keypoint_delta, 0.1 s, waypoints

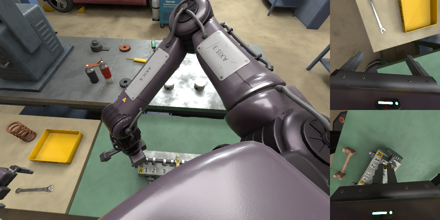R -111 613 200, 0 100 0, -55 0 83, 9. L -539 607 91, -10 98 14, 42 -9 91, 110. Base. Head -36 54. Camera 793, 0 81 59, 100 0 0

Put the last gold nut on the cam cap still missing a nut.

R505516500496501507505501491 L500500501500500498500500498 B500500500 E501501
